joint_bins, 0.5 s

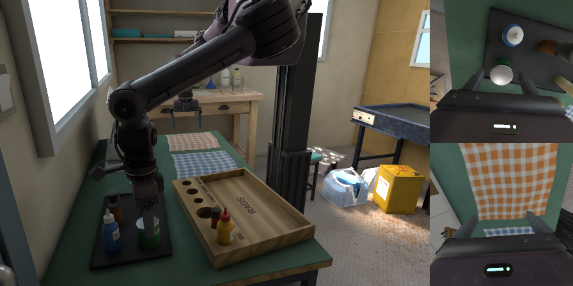R joints 18 70 -56 124 -69 -36 43, 271 -263 100, 0 0 -100, -100 5 0, 110. L joints 64 56 -93 74 -63 -7 115, 478 378 71, 0 0 -100, 12 -99 0, 78. Torso joints 931. Base. Camera 467 934 460, -25 -90 -35, -96 27 0

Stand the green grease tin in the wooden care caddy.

128 128 128 128 128 128 128 255 123 123 127 120 134 128 125 92 128 128 128 128
